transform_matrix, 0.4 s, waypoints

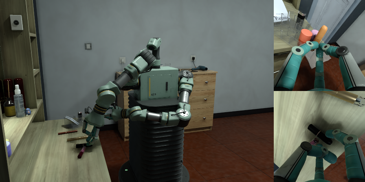R 452 -510 35, -2 -44 -90, 4 90 -44, 36, tips 0 28 102, 22 12 147, -22 12 147. L 100 -387 45, -64 -75 -13, -48 27 84, 2, tips 0 7 146, 10 -5 148, -8 -4 148. Camera 1462 -541 488, -94 26 -21, 27 96 -1
right matrix: -0.999 0.043 -0.020 0.452 0.047 0.899 -0.436 -0.510 -0.001 -0.436 -0.900 0.035; gripper: 0.036; thumb: 0.000 0.028 0.102; index: 0.022 0.012 0.147; middle: -0.022 0.012 0.147
left matrix: 0.596 -0.479 -0.644 0.100 -0.599 0.269 -0.754 -0.387 0.535 0.835 -0.127 0.045; gripper: 0.002; thumb: 0.000 0.007 0.146; index: 0.010 -0.005 0.148; middle: -0.008 -0.004 0.148

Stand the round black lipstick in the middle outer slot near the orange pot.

right matrix: -0.999 0.044 -0.019 0.452 0.048 0.899 -0.436 -0.510 -0.002 -0.436 -0.900 0.021; gripper: 0.035; middle: -0.021 0.013 0.147
left matrix: 0.596 -0.481 -0.643 0.100 -0.597 0.269 -0.755 -0.387 0.537 0.834 -0.127 0.045; gripper: 0.000; thumb: 0.000 0.003 0.144; index: -0.002 0.002 0.142; middle: 0.000 -0.005 0.145
